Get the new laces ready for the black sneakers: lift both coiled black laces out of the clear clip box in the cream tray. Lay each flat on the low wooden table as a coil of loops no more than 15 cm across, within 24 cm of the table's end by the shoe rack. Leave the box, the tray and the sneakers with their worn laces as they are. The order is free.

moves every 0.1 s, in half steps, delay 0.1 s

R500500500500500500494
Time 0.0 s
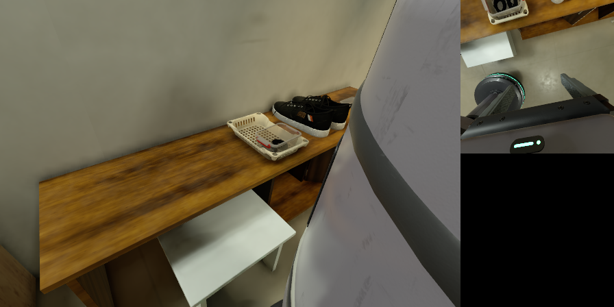C536 R605545367500600500582500558110e585409330

R493506510500504500500
R483514525500510500481
R467524546503518500500
R452534563506524500484
R439542570506528500500
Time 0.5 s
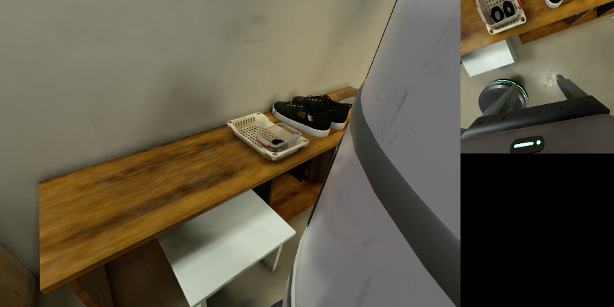C536 R599550374500600501587499549081e583413334

R431542572506530500487
R427542571506532500500
R424542568507530502488
R421540565507530502500
R418540562507530502488
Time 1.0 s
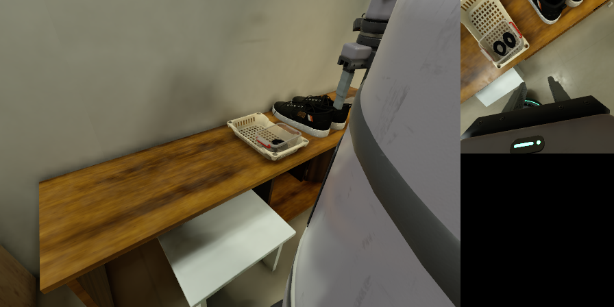C536 R580561393501600504598498522052e571426345

R415542556507528502500
R414542552507528504489
R416544548507526504500
R419548542507524502494
R426556535507522502500
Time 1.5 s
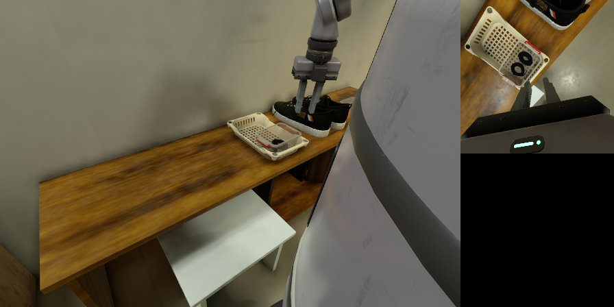C536 R557573408502600508600498495023e556442352

R437566527506518503500
R457562519503512503500
R479552509
R491532503504502501500
R499514501
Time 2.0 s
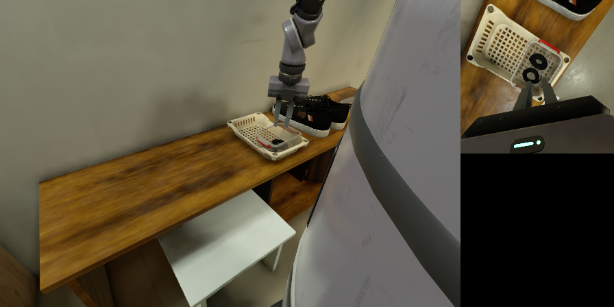C536 R545589413502600509599499483023e547461353

hold
hold
R500502500
R497516503503500500500
R497536506
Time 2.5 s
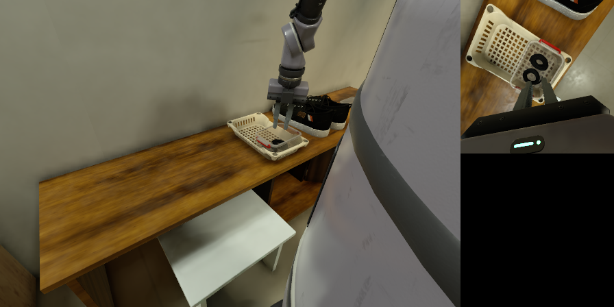C536 R545590413502599511598500483023e547462353

R497554506504500499500
R497564506
R497566503
R499564501503498500500
R499552501
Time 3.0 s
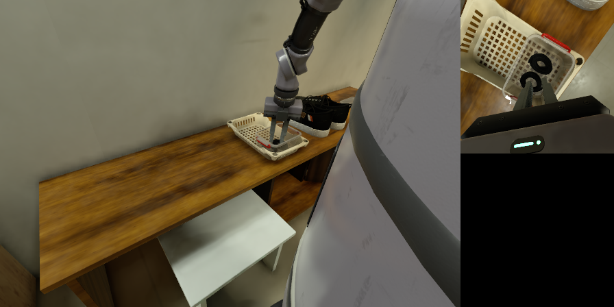C536 R544606414503599512598500483023e547479350

R499540501503500500500
R500532503
R500528503
R500516500
R499510499501500501490
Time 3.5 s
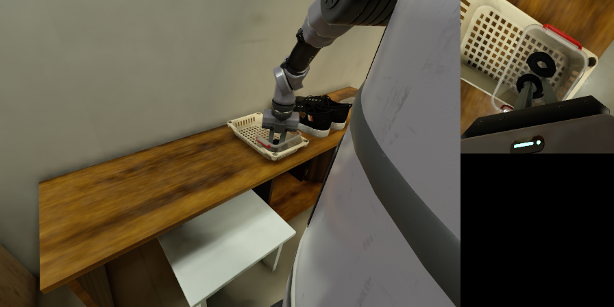C536 R544614415503599513599499483023e547496344

R500510500501500501490
R501510499501500501477
hold
hold
hold
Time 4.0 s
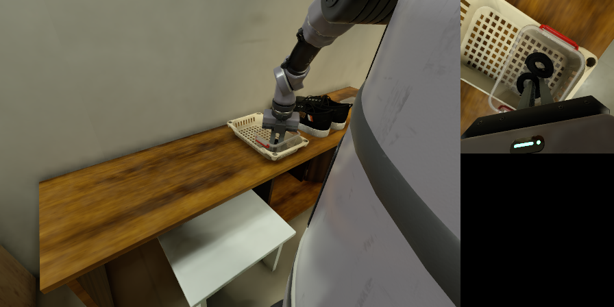C536 R544614415503599514598500483013e547496344

hold
R497510497
hold
hold
R497490497
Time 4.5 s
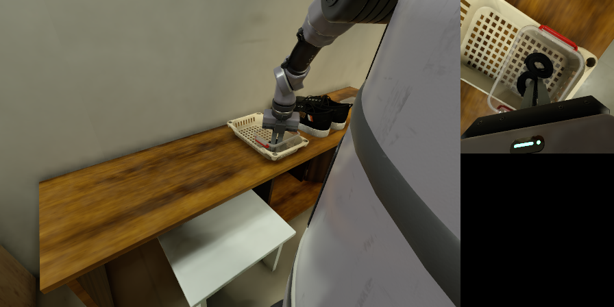C536 R544614415503599514599500483006e547495344

R497464497
R499432499
R500404497
R496394496496498499500
R490392493496494499500
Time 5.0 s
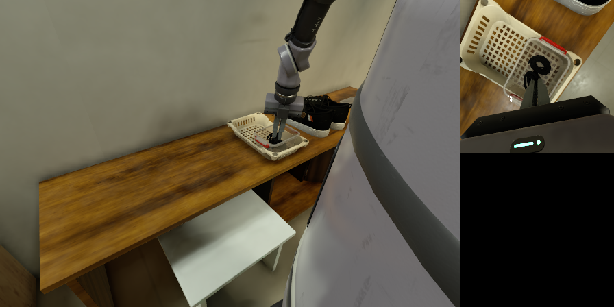C536 R544598414502599515599501483006e547473352

R483396488497490500500
R479404484497488500500
R480426485497490500500
R485450490497492500500
R492476494
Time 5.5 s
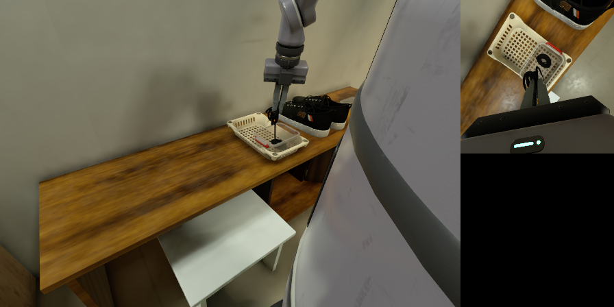C536 R539574411501599515600500492006e544445352

R497492497
hold
hold
hold
hold
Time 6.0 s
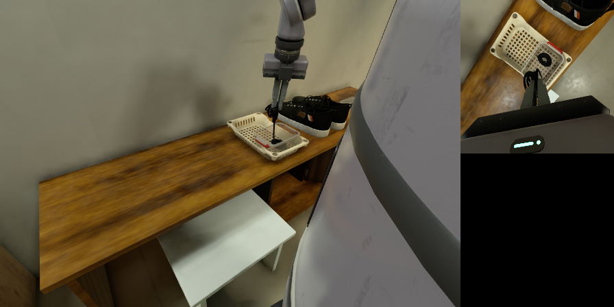C536 R539572411501599514600500493006e544442351

hold
hold
hold
hold
hold
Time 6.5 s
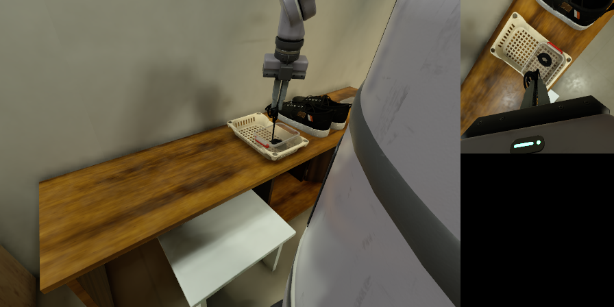C536 R539572411501599514600500493006e544442351

hold
hold
hold
hold
hold
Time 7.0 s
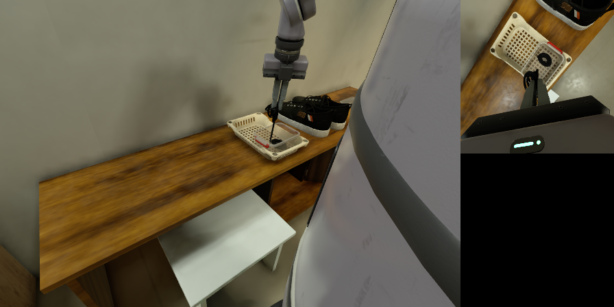C536 R539572411501599514600500493006e544442351

hold
hold
hold
hold
hold
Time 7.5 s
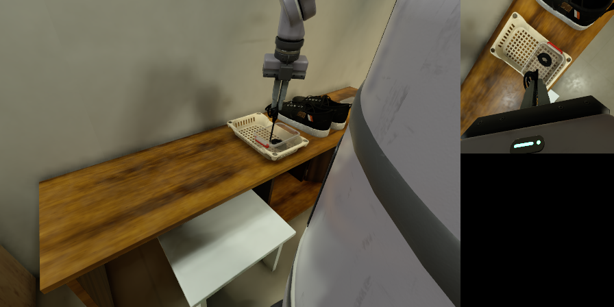C536 R539572411501599514600500493006e544442351

hold
hold
hold
hold
hold
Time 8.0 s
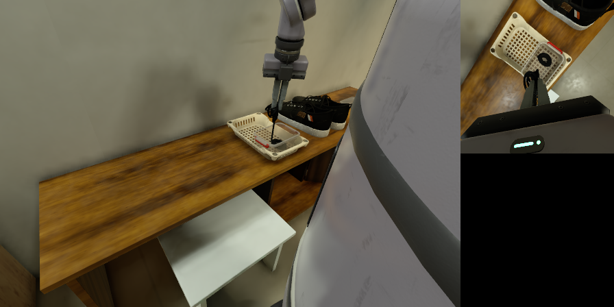C536 R539572411501599514600500493006e544442351

hold
hold
hold
hold
hold
